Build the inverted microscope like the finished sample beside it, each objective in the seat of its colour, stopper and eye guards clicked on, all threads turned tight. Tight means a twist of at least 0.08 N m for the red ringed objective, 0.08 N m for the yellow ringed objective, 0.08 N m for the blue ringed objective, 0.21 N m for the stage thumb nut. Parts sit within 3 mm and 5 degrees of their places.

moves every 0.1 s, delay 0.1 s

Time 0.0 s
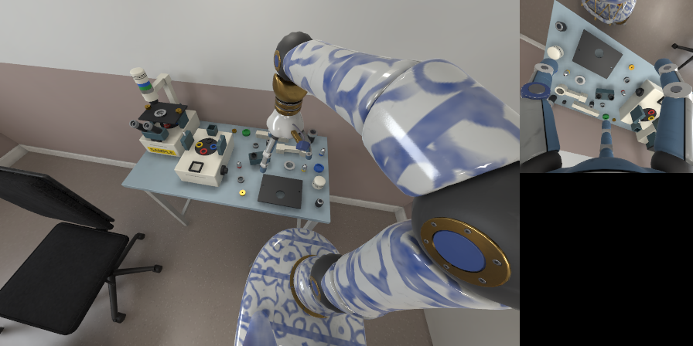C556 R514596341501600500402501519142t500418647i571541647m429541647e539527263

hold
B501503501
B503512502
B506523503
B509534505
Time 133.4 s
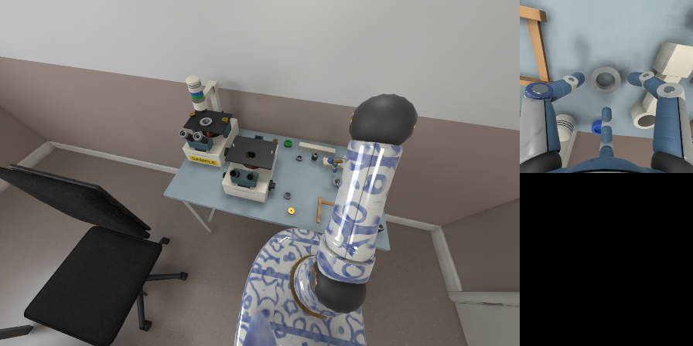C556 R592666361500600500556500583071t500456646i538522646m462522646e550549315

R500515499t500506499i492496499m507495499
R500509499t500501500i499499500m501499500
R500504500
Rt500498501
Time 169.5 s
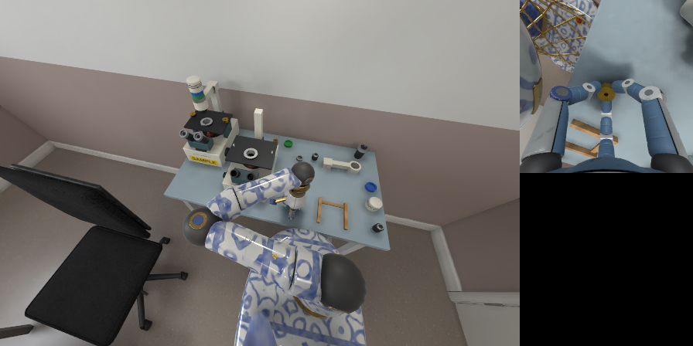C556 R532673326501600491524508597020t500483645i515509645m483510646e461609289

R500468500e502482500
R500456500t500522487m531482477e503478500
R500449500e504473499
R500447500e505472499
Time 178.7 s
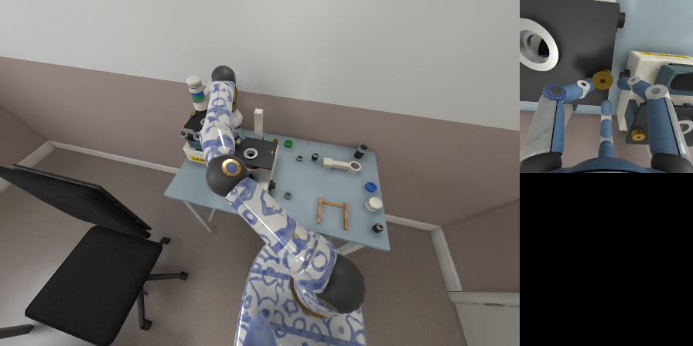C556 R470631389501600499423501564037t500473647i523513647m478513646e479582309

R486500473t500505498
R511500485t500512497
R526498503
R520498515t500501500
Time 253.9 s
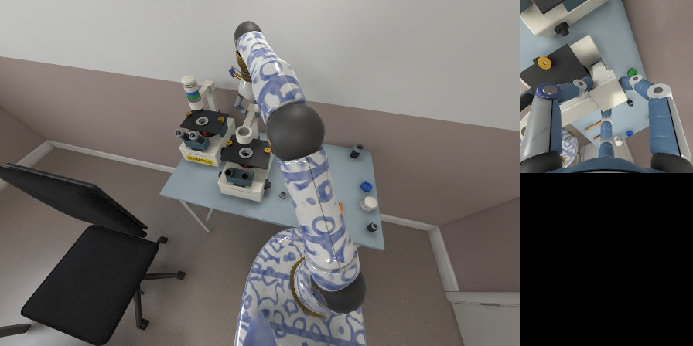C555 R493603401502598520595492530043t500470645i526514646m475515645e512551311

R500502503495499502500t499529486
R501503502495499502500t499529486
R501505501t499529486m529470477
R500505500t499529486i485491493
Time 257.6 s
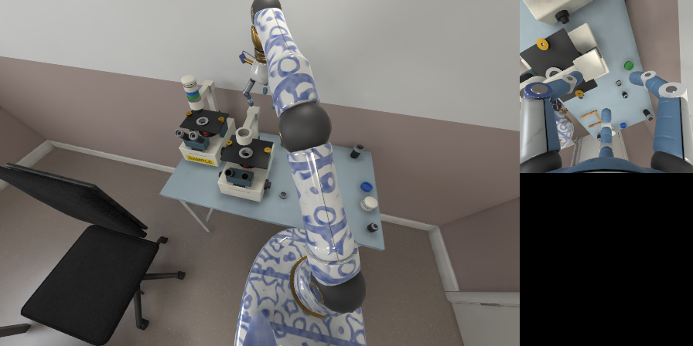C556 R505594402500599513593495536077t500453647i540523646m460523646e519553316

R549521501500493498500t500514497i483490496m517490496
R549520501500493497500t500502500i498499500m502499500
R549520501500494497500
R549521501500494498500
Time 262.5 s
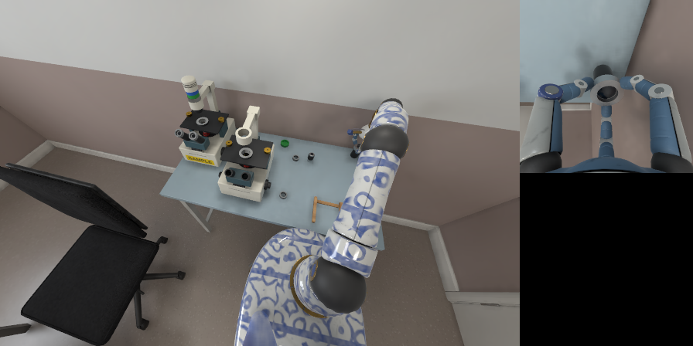C556 R624659403509598515556483581044t500471646i526515646m473516646e574577329

Ri471483484m531481482
hold
Ri471484484
R500498500
R499492500
R497485499
R488476496500498500500
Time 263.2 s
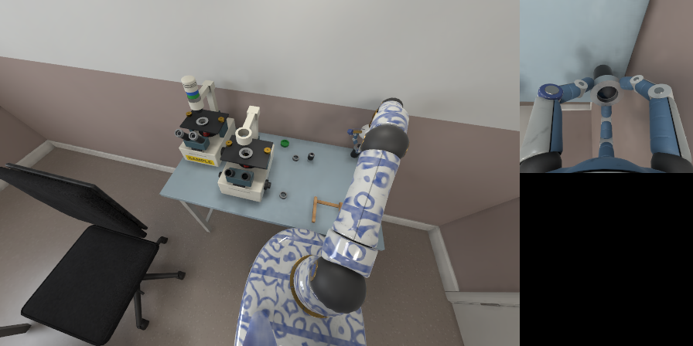C556 R624658403509598515556483581043t500471646i526515645m473516646e573576328

R477470494500495500500
R465469491499492500500
R457472489499491500500
R454473488499490500500
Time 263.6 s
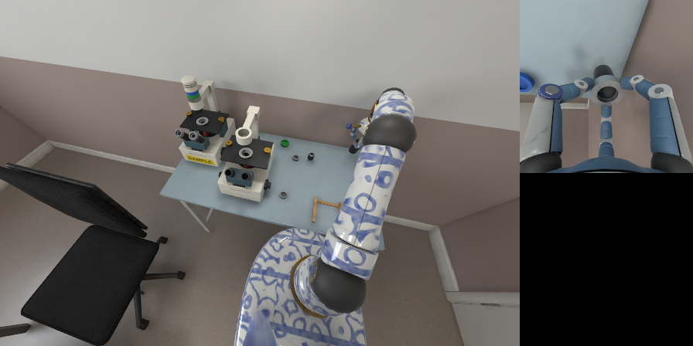C556 R615646400508598516550483585043t500471646i526515645m473515646e567565324

R454473488499490500500
R455473488499490500500
R454474488499490500500
R454474488499490500500
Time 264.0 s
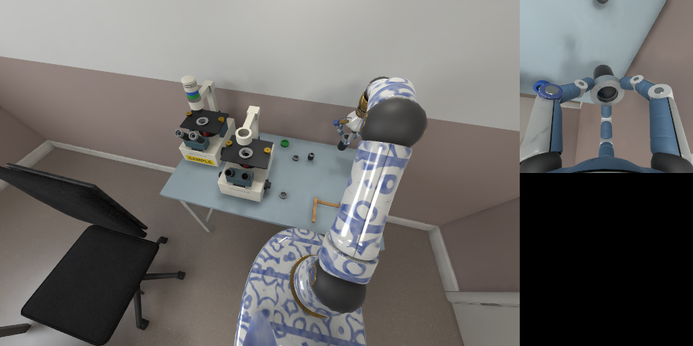C556 R594635395506598516536483591043t500471646i526515645m473515646e556550315

R453474489499490501500
R454473488499490501500
R454473488499490500500
R454474489499490500500
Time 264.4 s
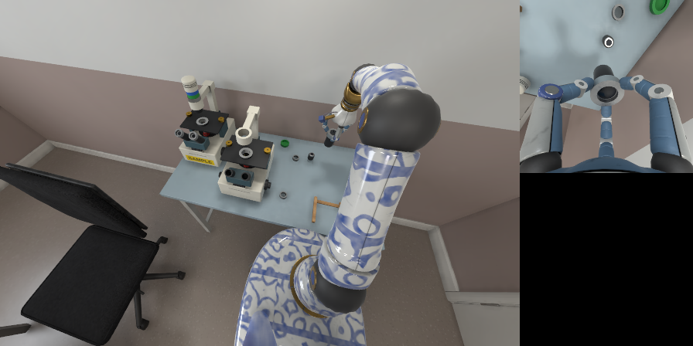C556 R574623390504599517522483596043t500471646i526515645m473515646e547541305

R454474489499490500500
R454474488499490500500
R454474488499490500500
R454474489500490501500
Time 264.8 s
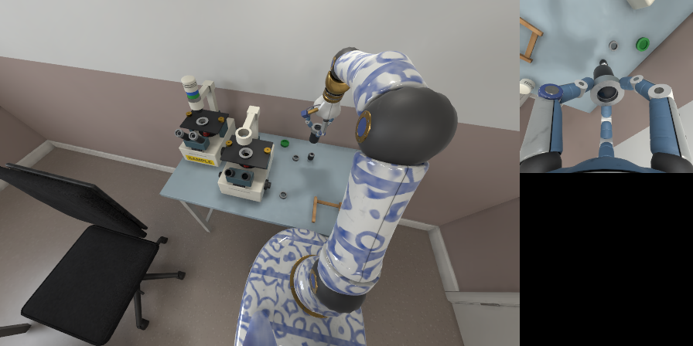C556 R553612385502599516507484598043t500471646i526515645m473515646e541535296

R454474489500490501500
R455474488500490500500
R455474489500490500500
R455474489500490500500
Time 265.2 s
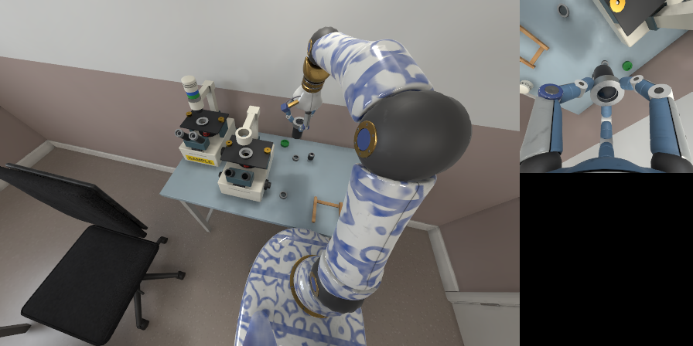C556 R533601381499599517492483598043t500471646i526515645m473515646e537533289

R454474489500490500500
R454474488500490501500
R455474488500490501500i471485484m532481481
R455474489500490500500
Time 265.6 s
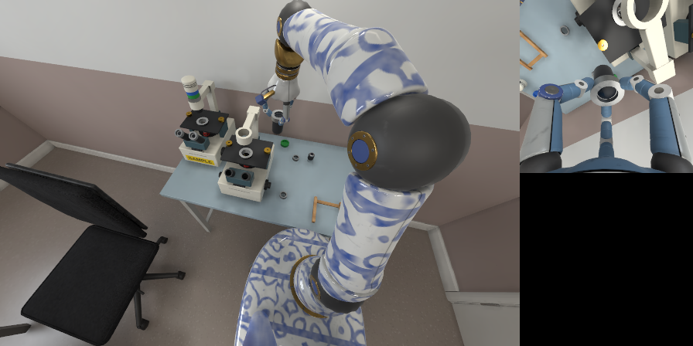C556 R510588375497599517475483595043t500471646i526515645m473515646e533532286

R455475489500490500500
R457478489500491500500
R461482490500492500500
R473496494500494501500
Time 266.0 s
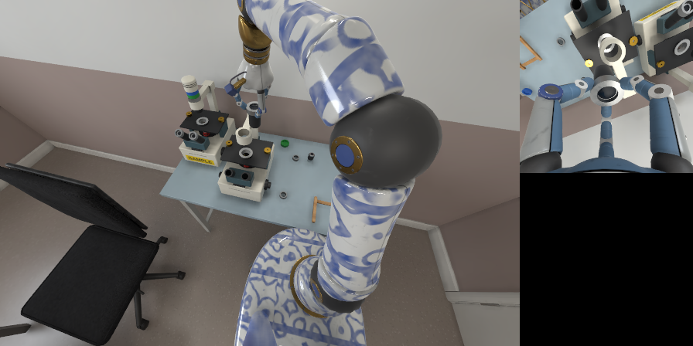C556 R493578371495599516463483591043t500471646i525515645m473515646e529533288

R486508498500496501500
R495510499
R498508499
R500504500
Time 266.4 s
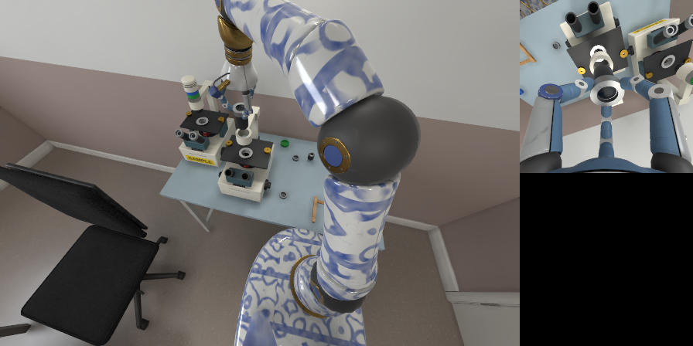C556 R484580369494599516457483589043t500471646i525515645m473515646e527534289

R501502500
R501501500
hold
hold
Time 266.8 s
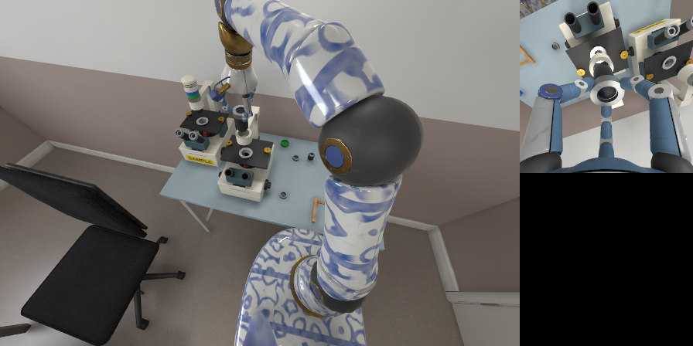C556 R484581369494599516457483589043t500471646i525515645m473515646e527534289

R500502500501500500500
R500506500502500499500
R501510500502500499500
R501512500502500499500
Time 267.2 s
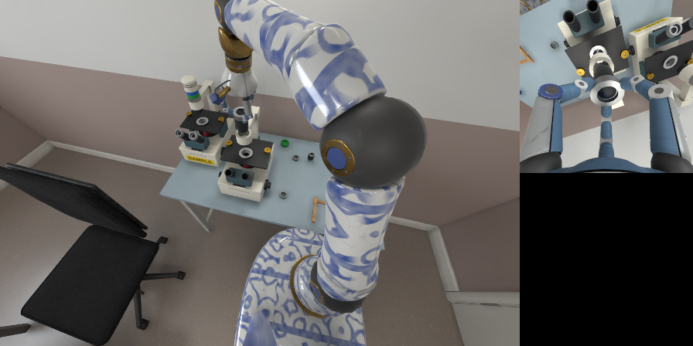C556 R485584369495598518457481588043t500471646i525515645m473515646e527533288

R501511500
R500509500501500500500
R500506500
R500503500
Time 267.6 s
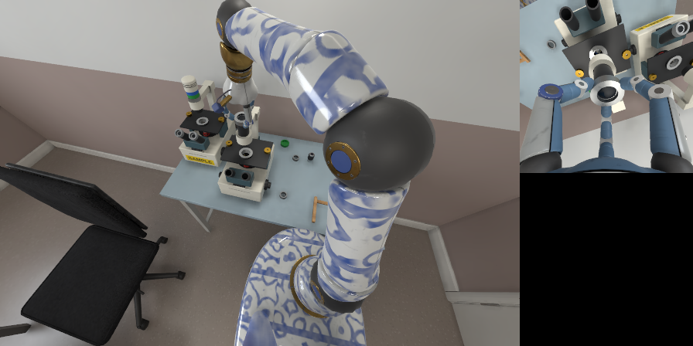C556 R485588370495598520457480588043t500471646i525515645m473515646e528533287

hold
hold
hold
R501505500
R501511500
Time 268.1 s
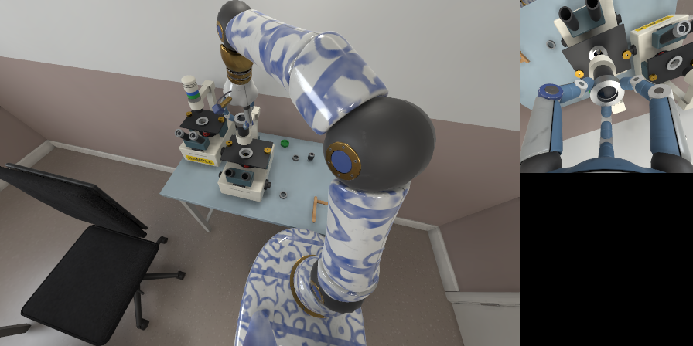C556 R485588370495598520457480588043t500471646i525515645m473515646e528533287

R500515500
R500517500t499524490i471485485m533481480
R501517501
R501516501
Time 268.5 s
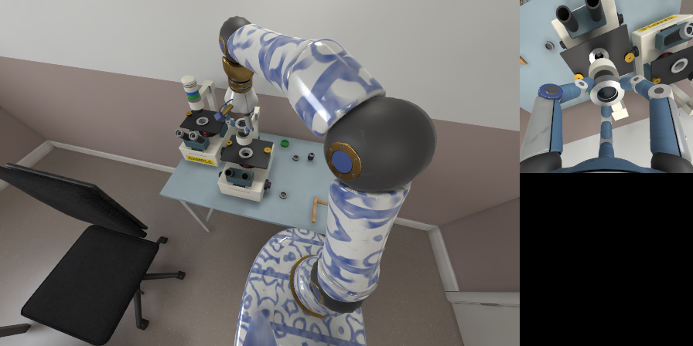C556 R485596370495598519457480588043t500471646i526515645m473515646e528533287

R500513500
R500509500
R500504500
hold
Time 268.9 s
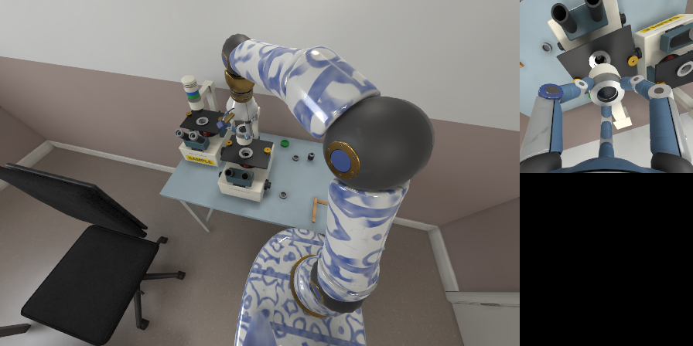C556 R485601370495598519457480588043t500471646i526515645m473516646e528533287

hold
R501501501t500512496i485492494m518489492
Rt500501500i499500500m501500500
Rt500499500i501500500m499500500
Rt500499500i501501500m499501500
Rt500498500i501501500m499501500
Rt500498500i501501500m498501500
Rt500490500i507504500m493504500
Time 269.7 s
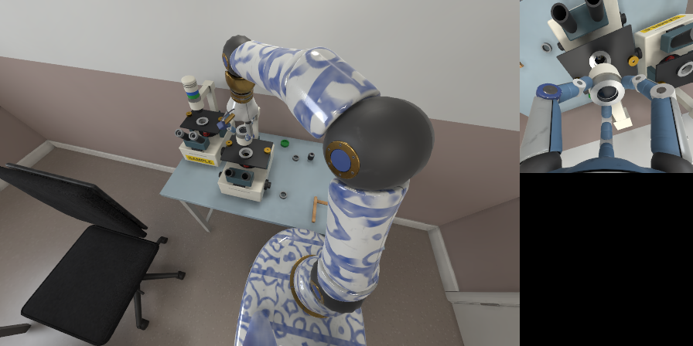C556 R485601370495598519457480588050t500468646i529517646m471517647e528533287

Rt500489500i508505500m494503500
Ri506503500
Rt500498500i502501500
Rt500501500
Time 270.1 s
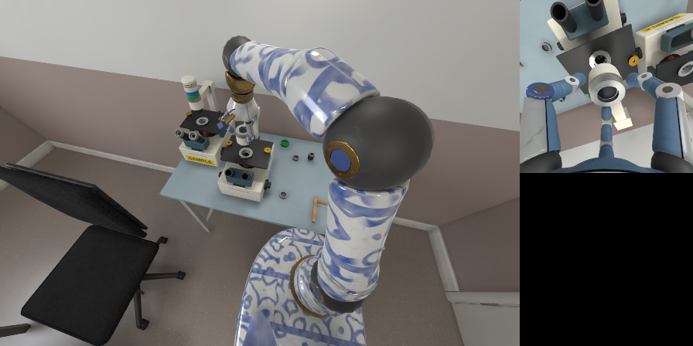C556 R485601370495598520457480588066t500458646i536521646m465520647e528533287

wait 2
R500492499
R500482499
R500469499
R501461499500501500500
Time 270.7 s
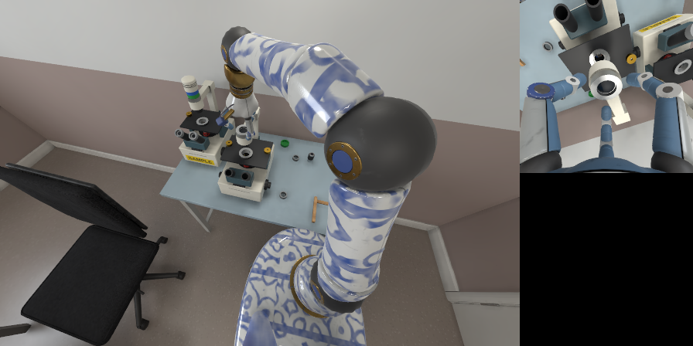C556 R485596370495598520457480588066t500459646i536521646m465520647e528533287

R506467500499504500500
R512480502499508501500
R520499505498512502500
R526514507498515502500t500501500i499499500
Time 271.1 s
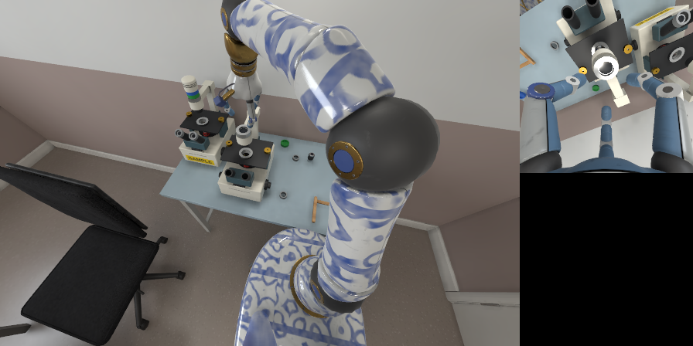C556 R489584370495598519465480592066t500459646i536521646m465520647e528533286

R529524510498517502500t500504500i494497500m506496499
R530528513497518502500t500501500i499500500m501500500
R530529516497519502500e500503509
R529529519498519502500e499505512
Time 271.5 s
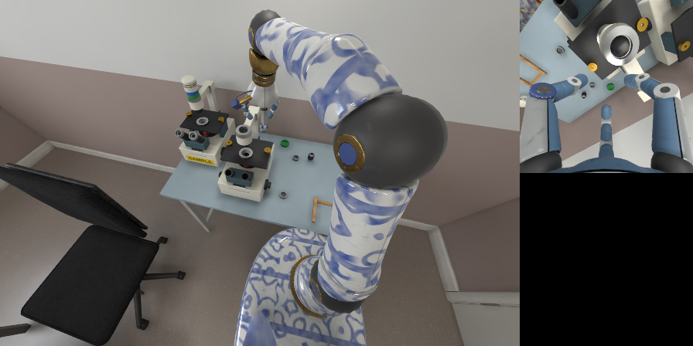C556 R503597376497599516495484599062t500460646i534520646m467519646e530533289

R527530522498518502500m498501500
R527530526498518502500
R526529531498519502500
R525528534499519502500
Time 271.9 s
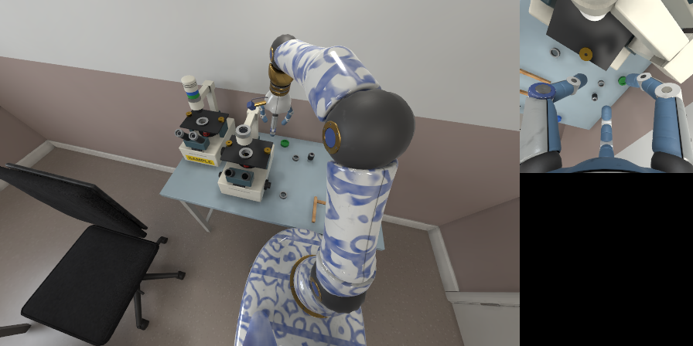C556 R514608385498599513520488597064t500460646i534520646m465520647e530536296

R524529538499518501500
R523528540499518501500
R521527542499517501500
R520526543499516501500
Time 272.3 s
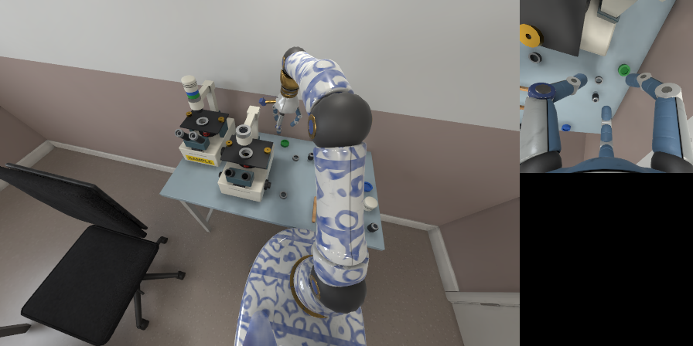C556 R525621402499599511547491588064t500460646i535520646m465520647e530547312

R518527543499516501500
R516529541500514501500
R513533533500511501500
R509538524500508501500
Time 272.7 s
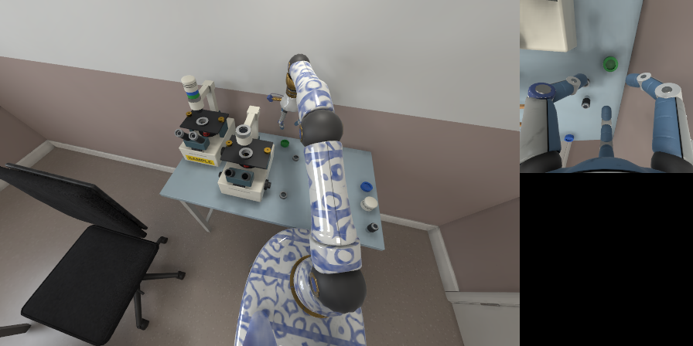C556 R533636421500600508567494574064t500460646i535520646m465520647e534574334

R504544514501505500500
R502546506
R500540502
R500533500
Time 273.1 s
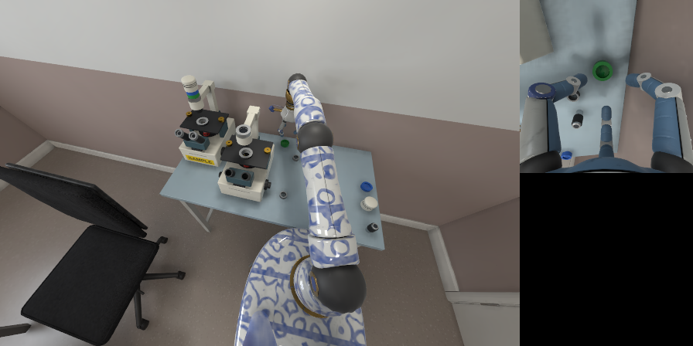C556 R535653425500600508570494571064t500460646i535520646m465520647e534583338

R500521500
R500511500
R500505500
R500503500
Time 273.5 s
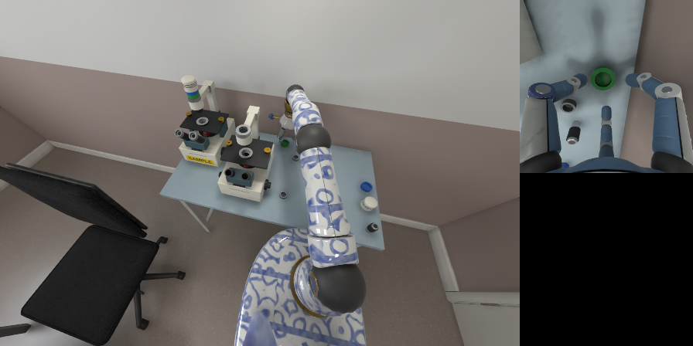C556 R534662425500600509570494571064t500460646i535520646m465520647e534585339

hold
hold
hold
R499507499
R499514498
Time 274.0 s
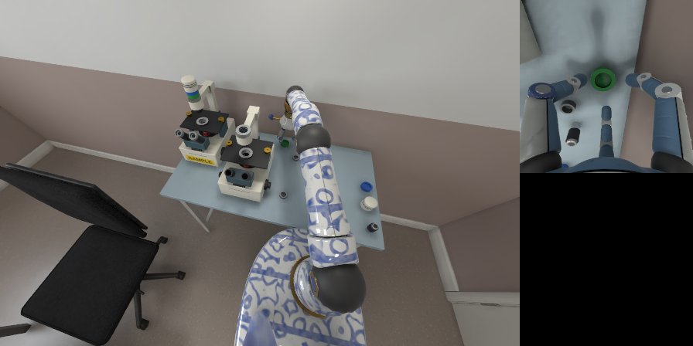C556 R534662425500600509570494571064t500460646i535520646m465520647e534586339

R499518498
R499519499t500502500i498499500m502499500
R500515500t500506499i493496499m508495498
R500509500t500502500i499499500m502499500
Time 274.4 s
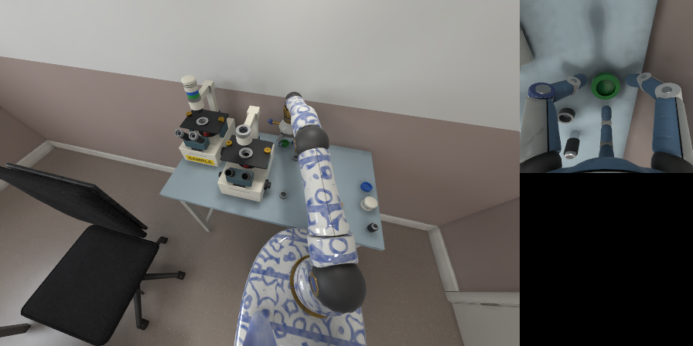C556 R534670424500600509570494571062t500461646i534520646m466520646e533588340

R500504500t500507499i491495498m509495498
Rt500498501i502501501m497501501
hold
Rt500501501i500500501m500500501
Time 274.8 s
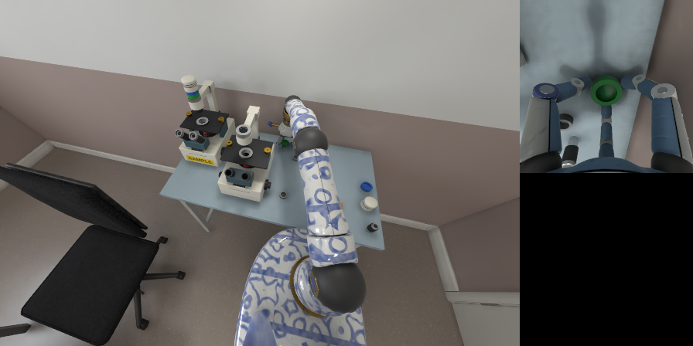C556 R534672424500600509570494571050t500466646i528517645m472516645e533589340

Rt500505500i496498500m504498500
Rt500506500m504498500
Rt500505500i496498500m504498500
Rt500505500i496498500m504498500
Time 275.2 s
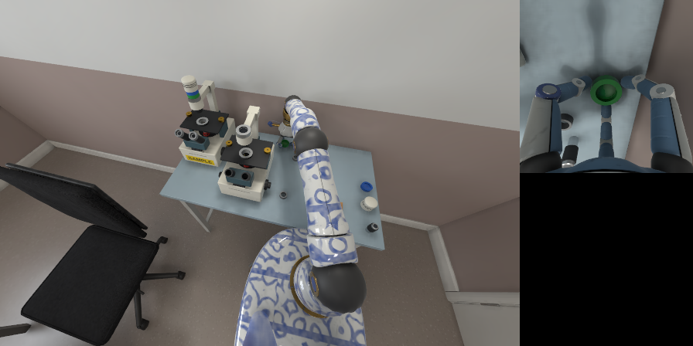C556 R534672424500600509570494571048t500468647i528516646m472516646e533589340

Rt500506500i496498500m504498500
Rt500505498i495497498m505497498
Rt500514494i483489492m518489492
Rt500523489i472483484m529483484
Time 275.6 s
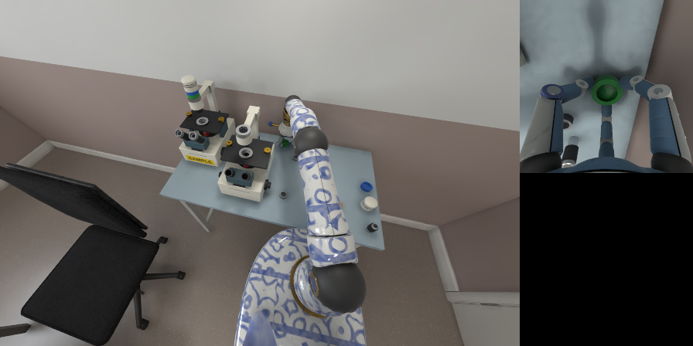C556 R534672424500600509570494571043t500471647i525515646m474516647e533589340

Rt500525488i470482482m531481481
Rm531482482
Ri471483483
hold
hold
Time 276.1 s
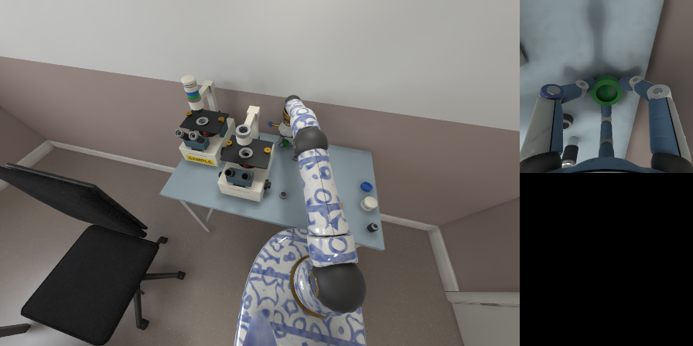C556 R534672425500600509570494571040t500473646i524514645m475515646e533589340

R500492500
R500483500
R500469499
R500456499
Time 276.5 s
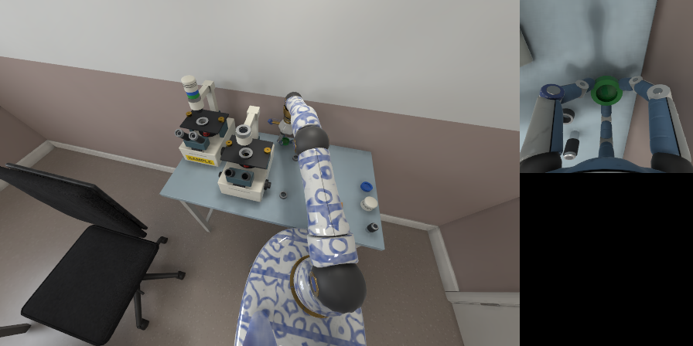C556 R534667424500600509570494571040t500473646i524515645m475515646e533587340

R500449500
R500447500
R499449496
R497452490
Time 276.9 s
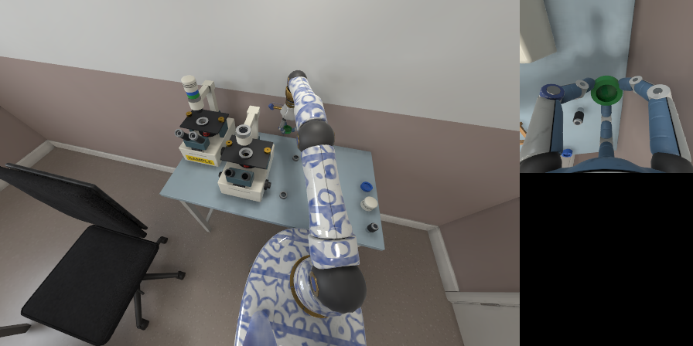C556 R534645424500600509570493571040t500473646i524515645m475515646e534580337

R492458481500498500500
R488464473501497500500
R485469464501496499500
R483474458501496499500
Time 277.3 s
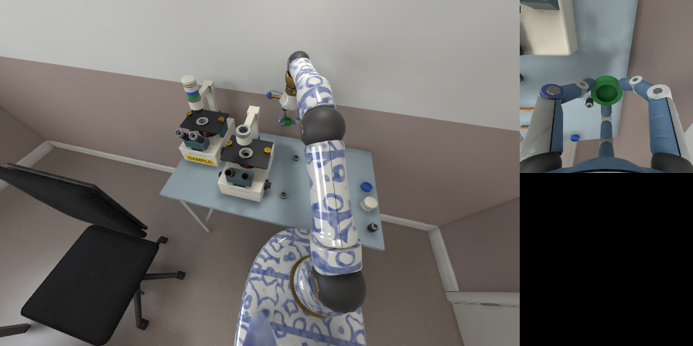C556 R530627415500599511568492573040t500473646i524515645m475515646e532565329

R481475456502495499500
R479474456502495499500
R477473458501495499500
R476472461501495499500
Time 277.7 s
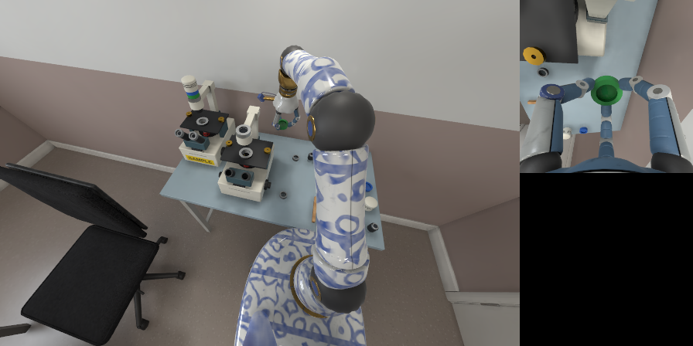C556 R521616396500599515562488578040t500473646i524515645m475515646e529544309

R474471464501494498500
R472470466501494498500
R469468470502494499500
R467467474502494499500
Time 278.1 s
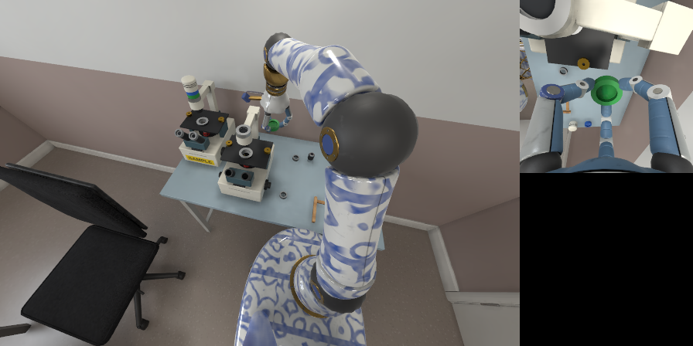C556 R509603380501598518555484582040t500473646i524515645m475515646e528535292

R464467479502494498500
R463467483502494498500
R464469487502494498500
R468475491502494498500
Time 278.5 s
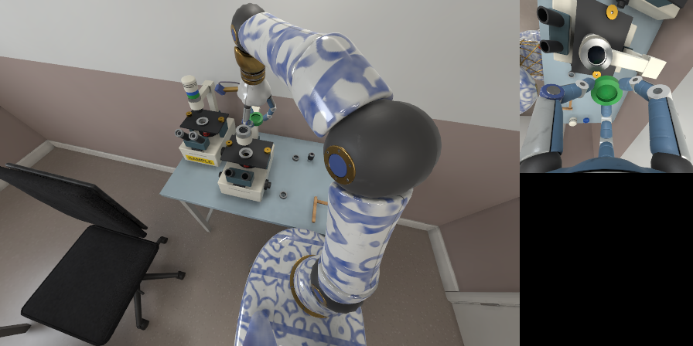C556 R494588372502598522546479586040t500473646i524515645m475515646e527532284

R477491495501496499500
R488505498501498500500m532483482
R495509500500499500500
R498507500
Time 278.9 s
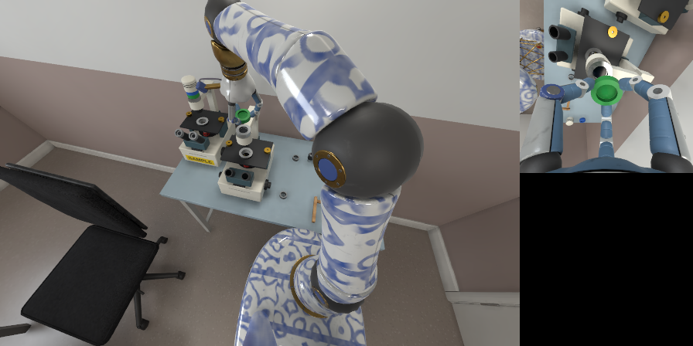C556 R485585370503597524541477588040t500473646i524514645m475515646e524533285

R500505500
R501503500
hold
R500501500
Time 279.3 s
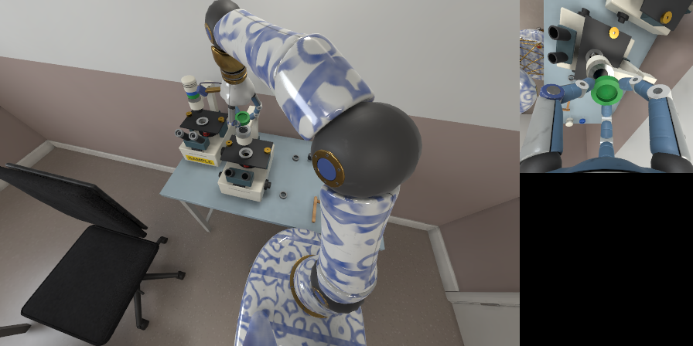C556 R485587370503597524541477588040t500473646i524514645m475515646e524533285

hold
hold
hold
R500506500
R499513500499500500500
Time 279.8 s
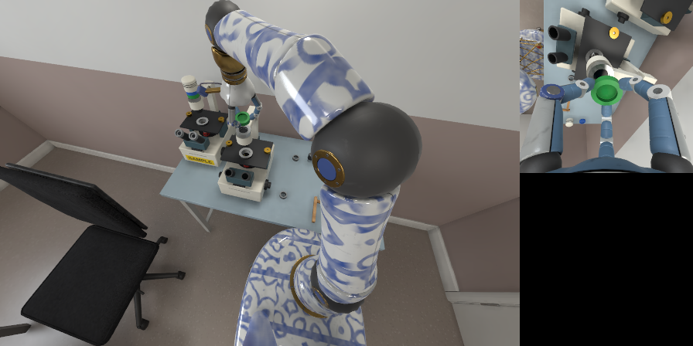C556 R485588370503597524541477588040t500473646i524514645m475515646e524533285

R499515500
R499514500499500500500
R500511500
R500508500
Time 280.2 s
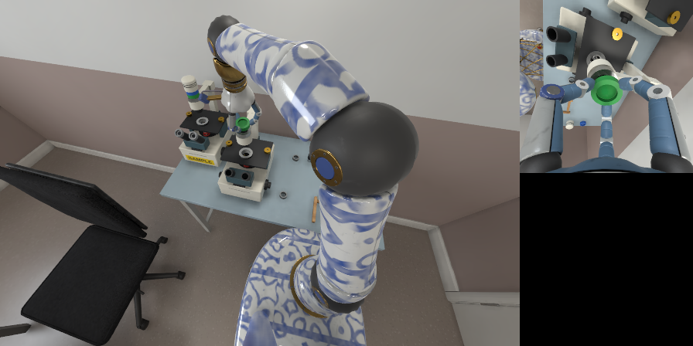C556 R484594370503597522541478589040t500473646i524514645m475515646e523533286

R500506499
R499503497500500501500
R499502497499500501500
R500502498497500501500
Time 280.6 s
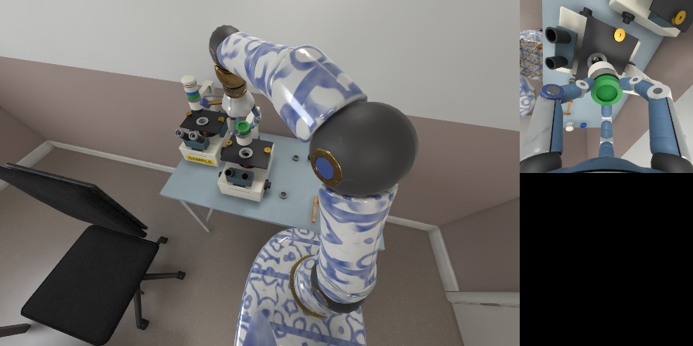C556 R484596370502597522541479589040t500473646i524514645m475515646e524533285

R500502500494500501500
R501502503491500502500
R501502504491500502500
R501502504493499502500
